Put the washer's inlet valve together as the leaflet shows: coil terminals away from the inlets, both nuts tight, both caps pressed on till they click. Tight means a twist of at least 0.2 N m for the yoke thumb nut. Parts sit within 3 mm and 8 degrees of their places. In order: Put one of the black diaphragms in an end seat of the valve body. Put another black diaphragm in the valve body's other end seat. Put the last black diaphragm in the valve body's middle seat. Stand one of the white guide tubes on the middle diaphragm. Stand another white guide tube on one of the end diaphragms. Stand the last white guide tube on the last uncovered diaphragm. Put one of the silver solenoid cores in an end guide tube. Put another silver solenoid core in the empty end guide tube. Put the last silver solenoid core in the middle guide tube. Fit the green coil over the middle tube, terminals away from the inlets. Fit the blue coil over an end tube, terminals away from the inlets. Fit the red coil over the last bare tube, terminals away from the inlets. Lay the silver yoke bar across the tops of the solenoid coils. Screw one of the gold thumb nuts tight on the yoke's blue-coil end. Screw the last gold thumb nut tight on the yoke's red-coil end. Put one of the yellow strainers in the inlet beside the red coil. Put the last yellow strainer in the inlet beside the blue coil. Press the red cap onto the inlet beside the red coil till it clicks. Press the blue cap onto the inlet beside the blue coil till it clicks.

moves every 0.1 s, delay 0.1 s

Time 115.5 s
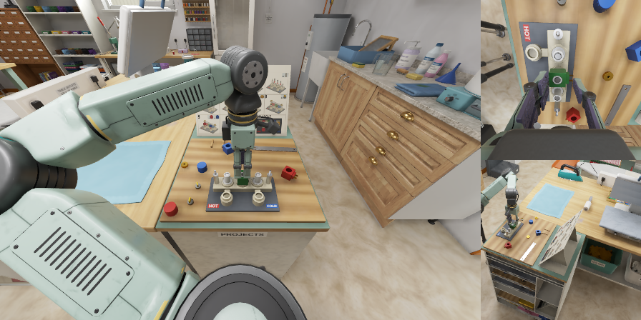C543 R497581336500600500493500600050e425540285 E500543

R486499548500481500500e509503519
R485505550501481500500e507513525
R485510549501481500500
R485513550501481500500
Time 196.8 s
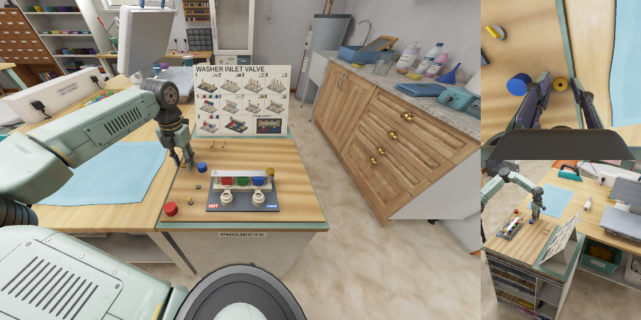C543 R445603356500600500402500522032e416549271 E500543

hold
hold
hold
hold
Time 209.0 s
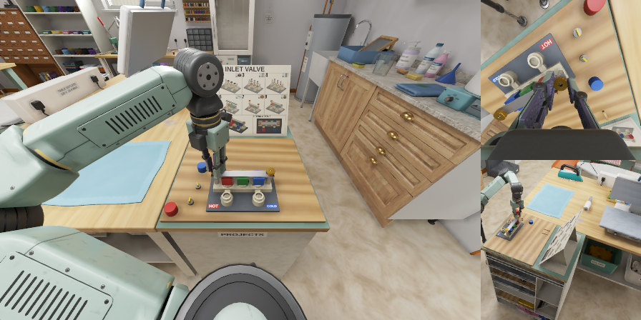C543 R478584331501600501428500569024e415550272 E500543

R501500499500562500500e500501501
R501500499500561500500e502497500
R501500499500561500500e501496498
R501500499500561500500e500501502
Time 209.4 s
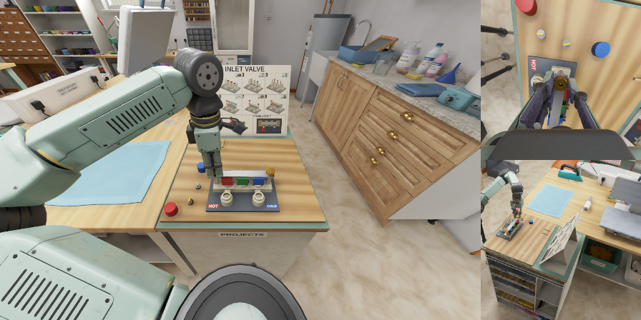C543 R478584331501600500520500598023e416550272 E500543

R501500499500561500500e500502503
R501500499500562500500e501499501
R501500499500561501500e502495498
R501500499500562501500e501498500
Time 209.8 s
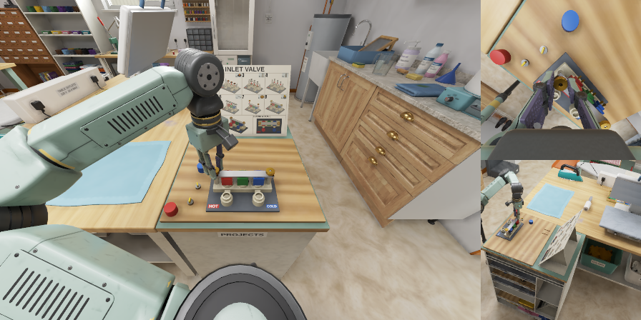C543 R479584331500600500583500556023e416549272 E500543

R500500499499561500500e499504503
R500500499499561500500e499504503
R500500499500557500500e499510507
R500500499500536500500
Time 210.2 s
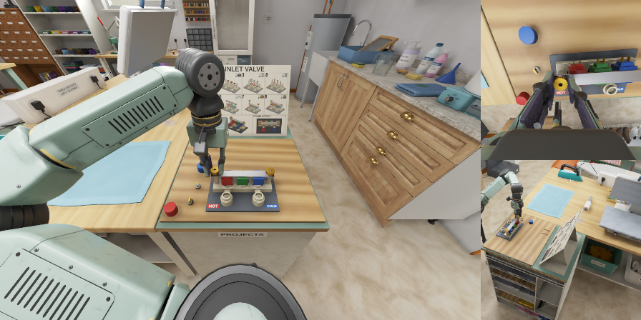C543 R479584331500600500596500471023e415552273 E500543

R500500500500514500500
hold
hold
R500500500500500500511
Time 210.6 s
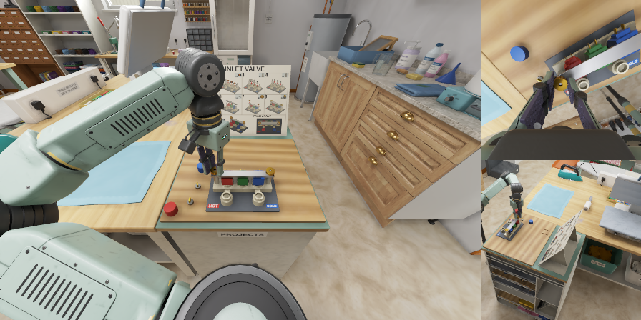C543 R479584331500600500587500451023e415554275 E500543

hold
hold
hold
R500500500500495500500
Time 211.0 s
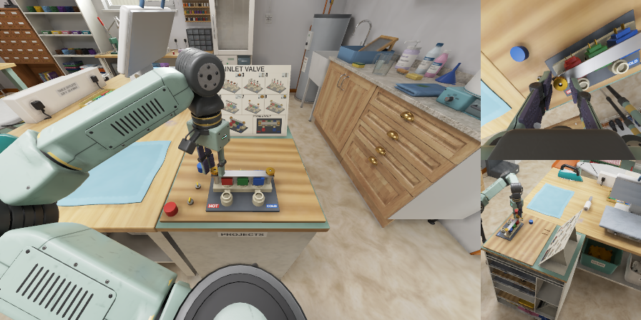C543 R479584331500600500587500451035e415554275 E500543

R500500500500475500500
R500500500500453500500e506472482
R500500499500441500500
R500500499500440500500e505481487
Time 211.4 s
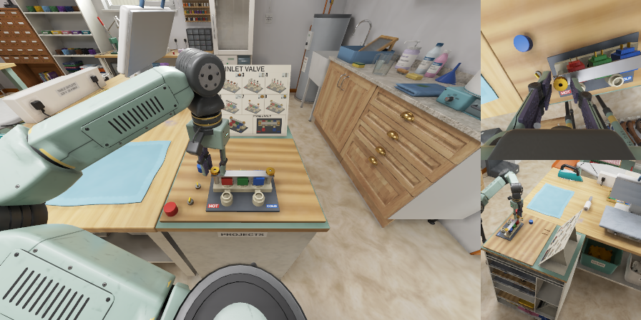C543 R479584331499600500600501494035e417544269 E500543

R500500500500439499500e501496497
R500500501500439499500e499501500
R500500500500439500500e500500500
R500500500500438500500e500501500
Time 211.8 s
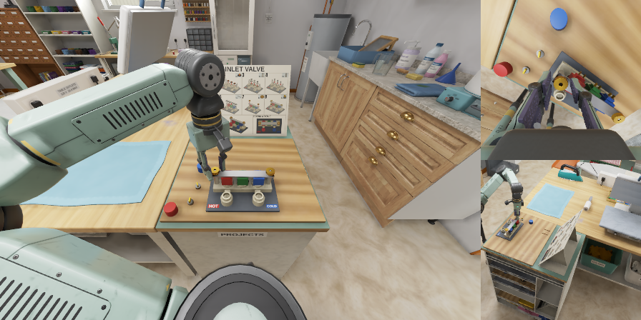C543 R479584331500600499568500574035e417543268 E500543

R500500500500439500500e500499498
R500500500500440500500e500499498
R500500500500439500500e499501500
R500500500500438500500e498504501
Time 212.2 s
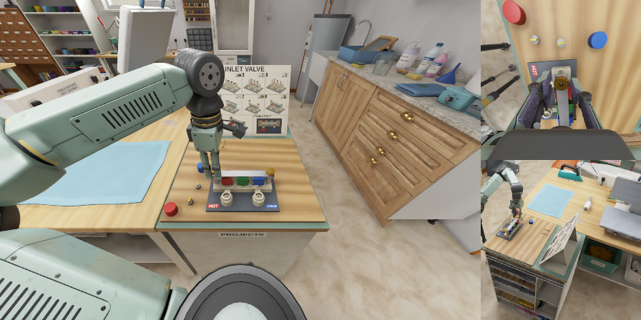C543 R479584331500600500485500599035e417543267 E500543

R500500500500440500500e498503500
R500500500500440500500e500501500
R500500500500438500500e501498498
R500500500500438500500e500498498
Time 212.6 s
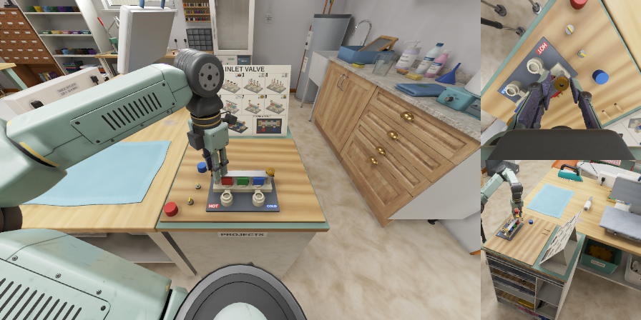C543 R479584331501600500414501551035e417543267 E500543

R500500500500439500500e499501500
R500500500500439500500e499502501
R500500500500439500500e500502502
R500499500500440500500e501497499
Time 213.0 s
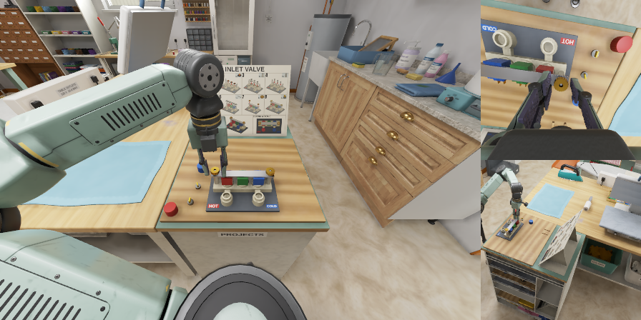C543 R479584331500600500406501465035e417544267 E500543

R500500500500439500500e501497499
R500500500500440500500e501500501
R500500500500439500500e500503503
R500500500500443500466e500501502
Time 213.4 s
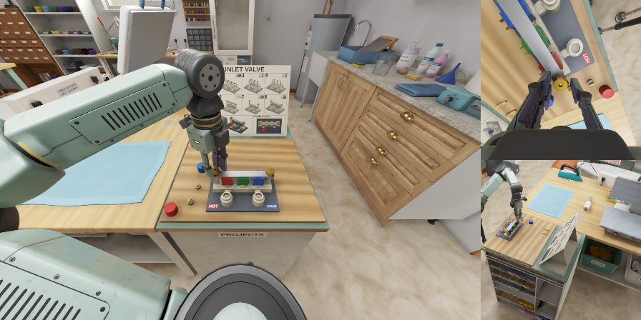C543 R479584331500600501468501405035e417543267 E500543

R501500500500463500500e500500502
R500500500500487500500
R500500500
hold
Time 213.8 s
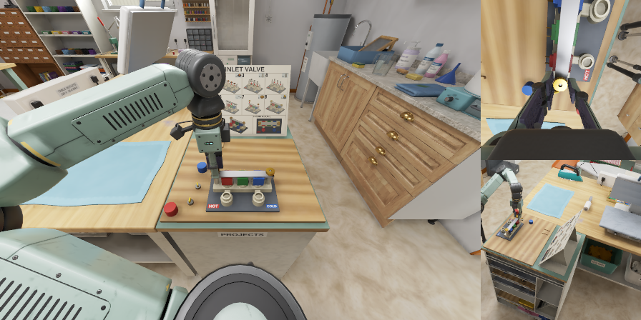C543 R479584331500600501512501401024e417543268 E500543

hold
R500500499500504500500
R500500499500525500500
R500500499500548500500
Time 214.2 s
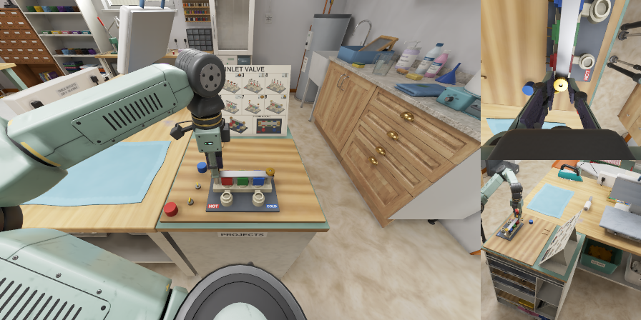C543 R479584331500600501506501400023e416546269 E500543

R500500499500559500500e496519512
R500500500500561501500e499506504
R500500500500561501500e500499499
R500500500500560500500e501496497
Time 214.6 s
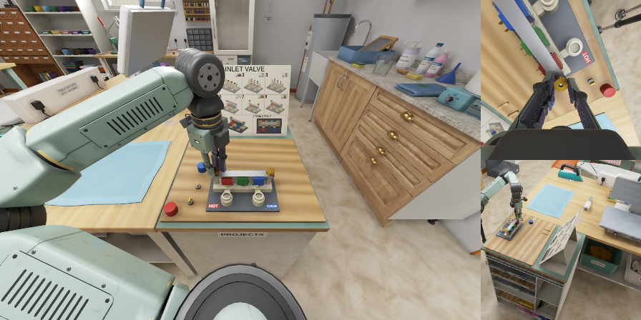C543 R479584331500600501429500430023e415550272 E500543

R500500500500560500500e500501500
R500500500500560500500e500502502
R500500501499562500500e500500501
R501500501500562500500e501499501
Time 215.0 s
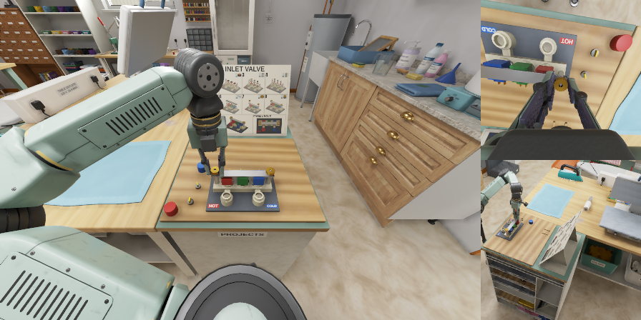C543 R479584331501600501400500510023e415550271 E500543

R501500501500561500500e501499501
R501500500500560500500e500499500
R501500500500561500500e500501502
R502500500500561500500e500500502
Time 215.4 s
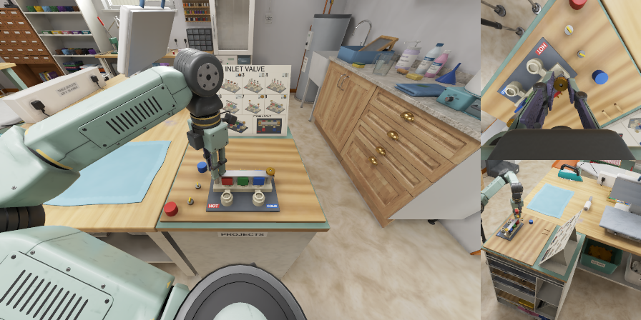C543 R478584331501600500446500584023e415550272 E500543

R502500500500561500500e501497500
R502500500500562500500e502494498
R502500500500561500500e500501501
R502500499500562500500e500503503
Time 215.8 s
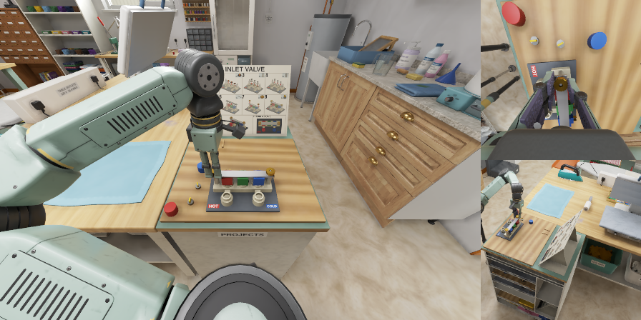C543 R478584331500600500531500595023e416550272 E500543

R502500499500561500500e500500501
R502500499500562500500e500499500
R502500499499561500500e500499500
R501500499499560500500e500502502
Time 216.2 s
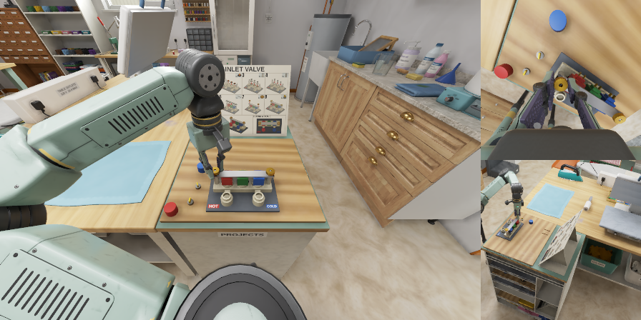C543 R478584331500600500593500536023e416550272 E500543

R501500498499561500500e500501501
R501500498499557500500e499509507
R501500498499537500500
hold
